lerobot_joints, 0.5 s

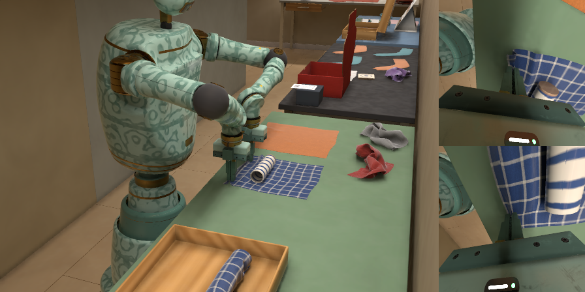R joints 98 24 -119 123 -130 78 -9, 339 -88 813, -1 0 -100, 100 0 -1, 2. L joints 88 28 -108 122 96 -90 33, 348 84 813, 0 0 -100, 100 -3 0, 3. Torso joints 288. Base. Camera 805 -1463 1512, -32 87 -38, 94 34 0
{"right_j1.pos": 98.3, "right_j2.pos": 24.4, "right_j3.pos": -119.3, "right_j4.pos": 123.4, "right_j5.pos": -129.9, "right_j6.pos": 77.6, "right_j7.pos": -8.9, "right_grip.pos": 2, "left_j1.pos": 88.4, "left_j2.pos": 27.8, "left_j3.pos": -108.3, "left_j4.pos": 121.6, "left_j5.pos": 95.6, "left_j6.pos": -90.1, "left_j7.pos": 32.8, "left_grip.pos": 3, "t1.pos": 287.6, "forward.pos": 0.0, "left.pos": 0.0, "turn_left.pos": 0.0}

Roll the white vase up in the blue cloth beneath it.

{"right_j1.pos": 101.9, "right_j2.pos": 25.6, "right_j3.pos": -117.2, "right_j4.pos": 124.9, "right_j5.pos": -125.9, "right_j6.pos": 79.4, "right_j7.pos": -11.2, "right_grip.pos": 4, "left_j1.pos": 92.5, "left_j2.pos": 28.3, "left_j3.pos": -107.0, "left_j4.pos": 123.5, "left_j5.pos": 100.6, "left_j6.pos": -91.4, "left_j7.pos": 33.3, "left_grip.pos": 5, "t1.pos": 287.6, "forward.pos": 0.0, "left.pos": -0.2, "turn_left.pos": 0.0}
